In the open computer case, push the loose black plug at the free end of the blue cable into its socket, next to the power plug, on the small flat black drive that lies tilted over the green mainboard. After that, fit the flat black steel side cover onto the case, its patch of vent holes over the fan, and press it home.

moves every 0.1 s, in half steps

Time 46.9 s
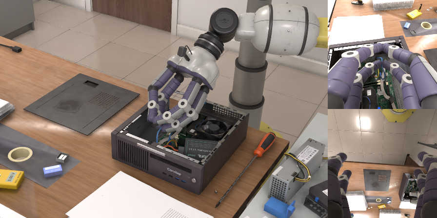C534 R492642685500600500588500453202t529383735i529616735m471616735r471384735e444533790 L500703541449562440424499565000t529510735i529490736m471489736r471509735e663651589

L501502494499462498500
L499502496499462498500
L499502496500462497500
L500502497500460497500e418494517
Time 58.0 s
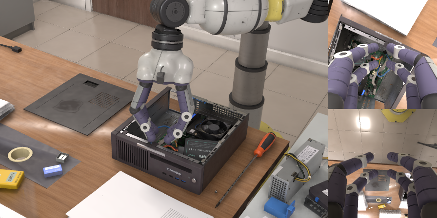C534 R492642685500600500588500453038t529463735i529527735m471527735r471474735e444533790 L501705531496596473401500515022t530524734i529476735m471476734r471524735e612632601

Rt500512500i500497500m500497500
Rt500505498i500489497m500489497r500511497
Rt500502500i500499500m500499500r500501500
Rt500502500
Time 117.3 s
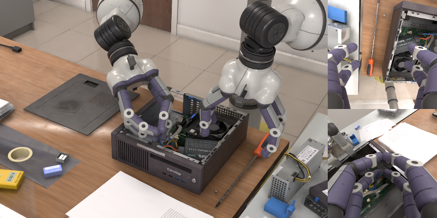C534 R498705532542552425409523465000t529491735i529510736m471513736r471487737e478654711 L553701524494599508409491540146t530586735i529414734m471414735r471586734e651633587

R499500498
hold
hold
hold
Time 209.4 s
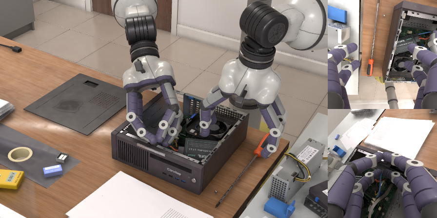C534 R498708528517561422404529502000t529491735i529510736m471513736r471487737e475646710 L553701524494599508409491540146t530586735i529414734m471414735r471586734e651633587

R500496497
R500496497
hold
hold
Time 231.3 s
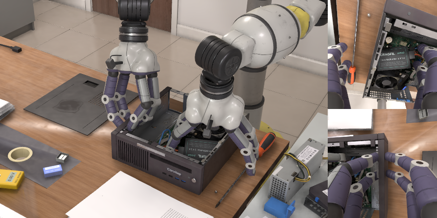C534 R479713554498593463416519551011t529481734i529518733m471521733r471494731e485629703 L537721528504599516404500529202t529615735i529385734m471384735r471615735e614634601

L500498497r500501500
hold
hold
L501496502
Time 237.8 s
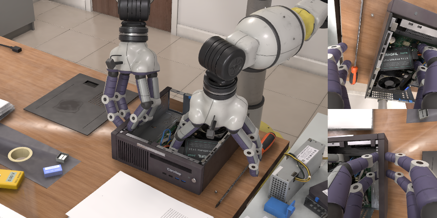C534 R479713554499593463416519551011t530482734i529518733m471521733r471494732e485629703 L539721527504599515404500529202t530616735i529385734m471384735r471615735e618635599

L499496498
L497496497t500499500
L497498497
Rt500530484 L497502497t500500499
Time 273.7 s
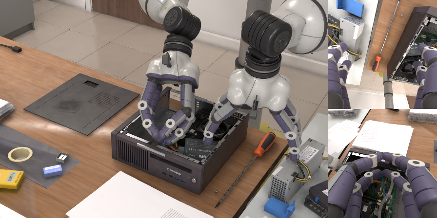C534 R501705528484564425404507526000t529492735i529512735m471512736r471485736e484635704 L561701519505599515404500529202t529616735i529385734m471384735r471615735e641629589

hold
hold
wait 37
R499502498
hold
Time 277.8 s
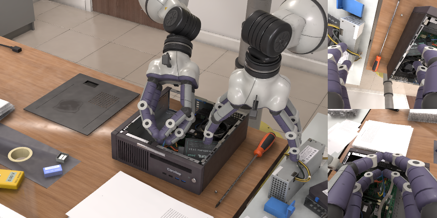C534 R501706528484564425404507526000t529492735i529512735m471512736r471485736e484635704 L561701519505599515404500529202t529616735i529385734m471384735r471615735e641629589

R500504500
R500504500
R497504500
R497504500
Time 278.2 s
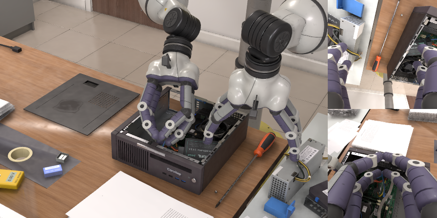C534 R501706528484564425404507526000t529492735i529512735m471512736r471485736e484636704 L561701519505599515404500529202t529616735i529385734m471384735r471615735e641629589

R500504500
R500504500
hold
hold
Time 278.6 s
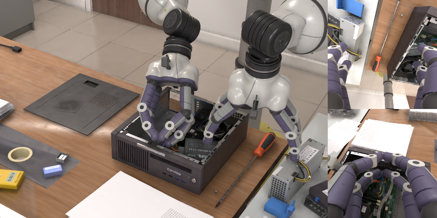C534 R501707528484564425404507526000t529492735i529512735m471512736r471485736e484636704 L561701519505599515404500529202t529616735i529385734m471384735r471615735e641629589

hold
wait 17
R499502498
R497504500
R498506501
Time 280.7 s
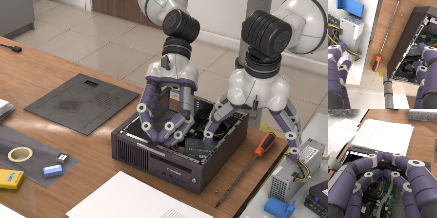C534 R501708528484564425404507526000t529492735i529512735m471512736r471485736e484636704 L561701519505599515404500529202t529616735i529385734m471384735r471615735e641629589

R498506501
hold
hold
hold
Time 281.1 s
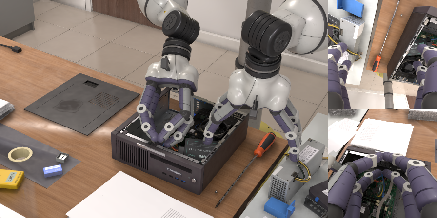C534 R501708529484564425404507526000t529492735i529512735m471512736r471485736e484637704 L561701519505599515404500529202t529616735i529385734m471384735r471615735e641629589

hold
hold
hold
hold
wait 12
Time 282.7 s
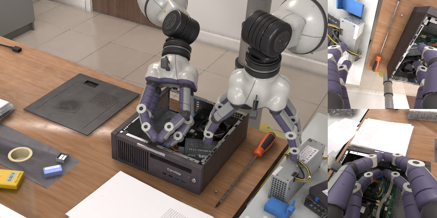C534 R501708529484564425404507526000t529492735i529512735m471512736r471485736e484637704 L561701519505599515404500529202t529616735i529385734m471384735r471615735e641629589

hold
hold
hold
hold
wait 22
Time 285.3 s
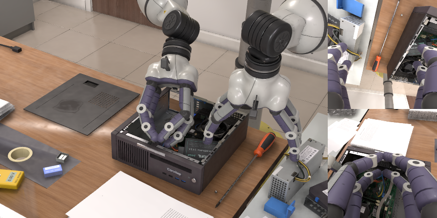C534 R501708529484564425404507526000t529492735i529512735m471512736r471485736e484637704 L561701519505599515404500529202t529616735i529385734m471384735r471615735e641629589

hold
R498500501500500503500
R497502503498500504500
R497502503497500505500
R497504503497500505500
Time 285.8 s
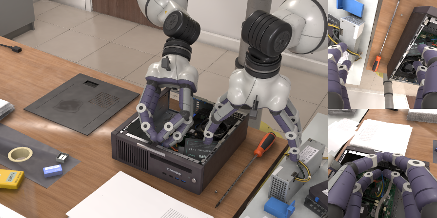C534 R500708529483563424404505526000t529492735i529512735m471512736r471485736e483637705 L561701519504599515404500529202t529616735i529385734m471384735r471615735e641629589

R498504504498498507500
R498504504e493494504
R498502504498500504500
R497502503498500504500
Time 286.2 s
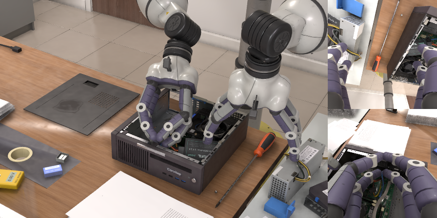C534 R499709530481561423403501526000t529492735i529512735m471512736r471485736e481636705 L561701519504599515404500529202t529616735i529385734m471384735r471615735e641629589

hold
R498500501
hold
hold
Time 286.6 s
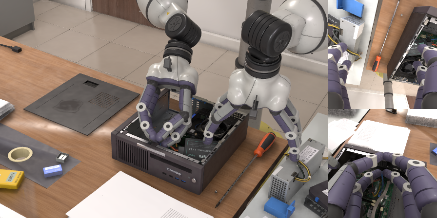C534 R499709530480560423403501525000t529492735i529512735m471512736r471485736e481637706 L561701519505599515404500529202t529616735i529385734m471384735r471615735e641629589

hold
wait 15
R502498496
R505496493
R506494492
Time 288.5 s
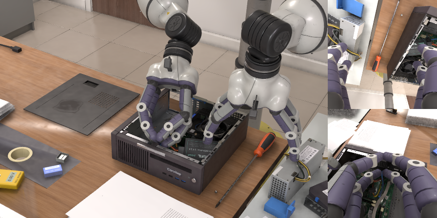C534 R500709529480561423403501525000t529492735i529512735m471512736r471485736e482636705 L561701519505599515404500529202t529616735i529385734m471384735r471615735e641629589

R505494493
R503496495
R502496496498500501500
R502496499
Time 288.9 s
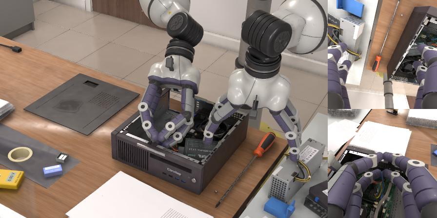C534 R500708528480560423403500525000t529492735i529512735m471512736r471485736e484636704 L561701519505599515404500529202t529616735i529385734m471384735r471615735e641629589

R502498499
R500498500
R500500503
R499500506
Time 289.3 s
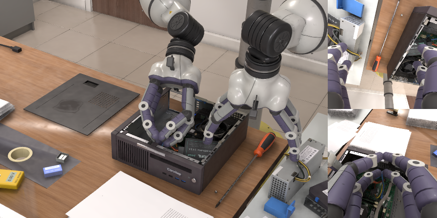C534 R501707529480560423403500525000t529492735i529512735m471512736r471485736e483636704 L561701519505599515404500529202t529616735i529385734m471384735r471615735e641629589

R498500507
R498500510
R499500508
R501502504
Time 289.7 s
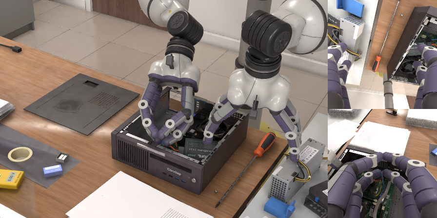C534 R500707530480560423403500525000t529492735i529512735m471512736r471485736e480636706 L561701519504599515404500529202t529616735i529385734m471384735r471615735e641629589

R498502501
hold
hold
hold
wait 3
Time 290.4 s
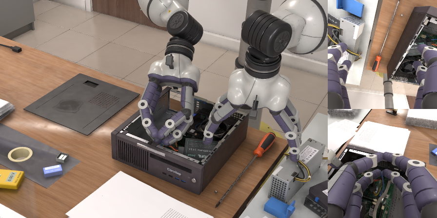C534 R500707531480560423403500525000t529492735i529512735m471512736r471485736e480636706 L561701519505599515404500529202t529616735i529385734m471384735r471615735e641629589

hold
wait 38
Rt500507496i500487494m500486493r500516493
Rt500496498i500499497m500499496r500504496
Rt500487499i500508499m500508498r500495498
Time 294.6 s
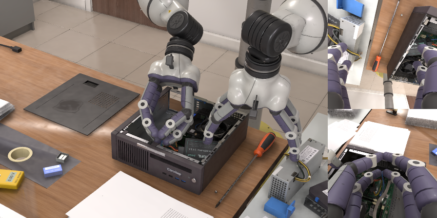C534 R500707531480560423403500525000t529490735i529512734m471513735r471485736e480636706 L561701519505599515404500529202t529616735i529385734m471384735r471615735e641629589

Rt500488500i500510500m500510499r500492499
Rm500510501r500491500
Rm500504501r500496501
Rr500499500
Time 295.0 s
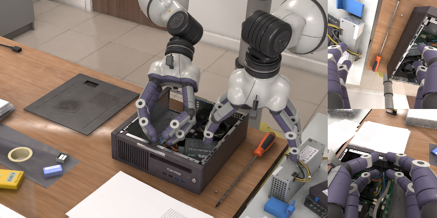C534 R500707531480560423403500525017t529479735i529521734m471523735r471477734e480636706 L561701519505599515404500529202t529616735i529385734m471384735r471615735e641629589

hold
Rr500501500
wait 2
R496500501
R493500504
hold
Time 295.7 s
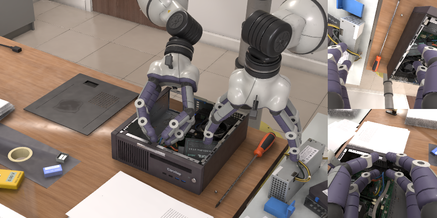C534 R499707531480560423403500525018t529478735i529522735m471522735r471478735e479636706 L561701519504599515404500529202t529616735i529385734m471384735r471615735e641629589

R497500500
hold
hold
hold
Rt500505500i500495500m500495500r500505500
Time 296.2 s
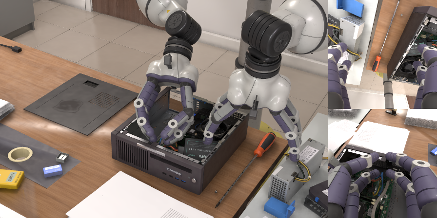C534 R499707531480560423403500525018t529478735i529522735m471522735r471478735e479636706 L561701519505599515404500529202t529616735i529385734m471384735r471615735e641629589

hold
Rt500505500i500495500m500494500r500505500
Rt500505500i500495500m500494500r500505500
Rt500505500i500495500m500494500r500505500
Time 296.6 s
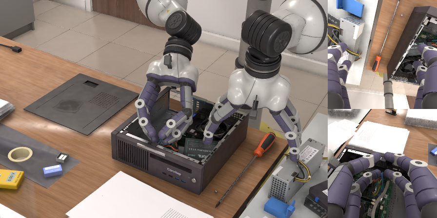C534 R499707531480560423403500525005t529485735i529516735m471516735r471484735e479636706 L561701519505599515404500529202t529616735i529385734m471384735r471615735e641629589

Rt500505500i500495500m500494500r500505500
Rt500505500i500495500m500494500r500506500
Rt500505500i500495500m500493499r500507499
Rt500506499i500494499m500496498r500503498
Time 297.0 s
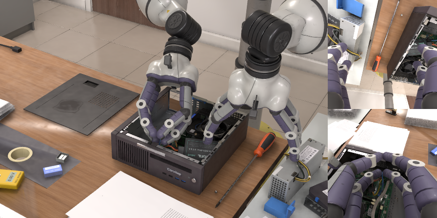C534 R499707531480560423403500525000t529490735i529512736m471514737r471486737e479636706 L561701519505599515404500529202t529616735i529385734m471384735r471615735e641629589

Rt500502499i500496499m500494498r500505498
Rt500505498i500492497m500489496r500510496
Rt500509496i500486494m500484494r500516494
Rt500513494i500481491m500479491r500522491
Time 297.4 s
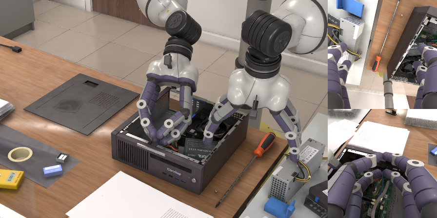C534 R499707531480560423403500525000t529490735i529512736m471513736r471485736e479636706 L561701519505599515404500529202t529616735i529385734m471384735r471615735e641629589

Rt500513494i500481491m500478490r500523490
hold
hold
hold
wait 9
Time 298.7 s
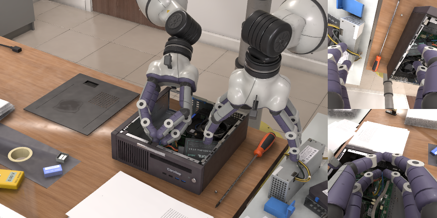C534 R499707531480560423403500525000t529491735i529511735m471513736r471486736e479636706 L561701519505599515404500529202t529616735i529385734m471384735r471615735e641629589

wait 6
R506498498501498502500
R509498495501496502500e508490494
R513496494500496503500
R510496494500496503500
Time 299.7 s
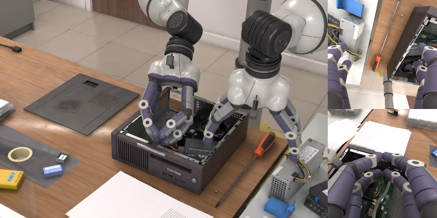C534 R501707530481560422403499523000t529491735i529511735m471513736r471486736e480635705 L562701519505599515404500529202t529616735i529385734m471384735r471615735e641629589

R510496494501496502500
R510494494503496503500
R513496494500496503500
R512496493500496503500
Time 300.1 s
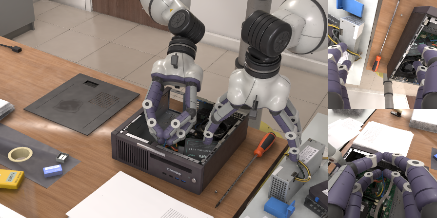C534 R503706529482560422402497520000t529491735i529511735m471513736r471486736e482634705 L561701519505599515404500529202t529616735i529385734m471384735r471615735e641629589

R506498495
R505498496500498500500
hold
R498500501
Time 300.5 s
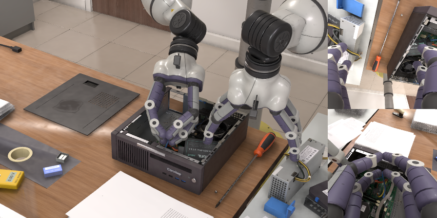C534 R505705528483560422402496519000t529491735i529511735m471513736r471486736e484634704 L561701519504599515404500529202t529616735i529385734m471384735r471615735e641629589

R496502501499502498500
R493504504499504498500
R491506505500506497500
R490506506499506496500
